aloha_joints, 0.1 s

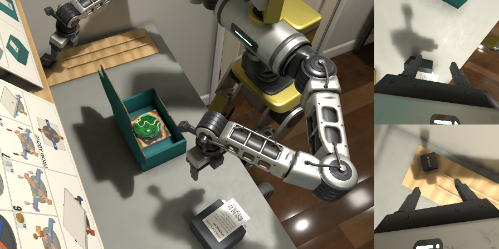R joints 74 64 -76 78 58 -82 76, 520 -515 107, 21 -38 -90, -87 -49 1, 85. L joints 89 55 -85 118 91 -94 -24, 388 207 152, 1 0 -100, -100 -5 -1, 70. Torso joints 389. Base. Camera 699 539 1037, -33 -45 -83, -82 57 2
[1.545, 0.955, -1.478, 2.054, 1.585, -1.639, -0.424, 0.64, 1.295, 1.121, -1.331, 1.364, 1.020, -1.425, 1.326, 0.78, 0.389, 0.000, 0.000, 0.000]

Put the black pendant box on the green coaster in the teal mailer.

[1.544, 0.955, -1.479, 2.054, 1.584, -1.637, -0.425, 0.64, 1.305, 1.004, -1.365, 1.068, 0.986, -1.304, 1.245, 0.78, 0.390, 0.000, 0.000, 0.000]
